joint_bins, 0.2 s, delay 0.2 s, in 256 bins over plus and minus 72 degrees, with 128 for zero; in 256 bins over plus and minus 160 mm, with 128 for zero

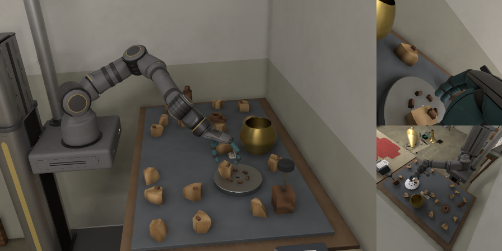R joints 153 -66 103 101 114 44 -69, 561 -243 83, 17 -10 -98, 89 -42 20, 51, tips 13 7 105, 18 70 106, 3 71 105. Torso joints 460. Base. Camera 426 -1177 694, 2 89 -46, 100 -5 -5

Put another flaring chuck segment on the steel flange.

120 133 129 135 131 133 126 161 128 128 128 128 128 128 128 128 128 128 128 128 128
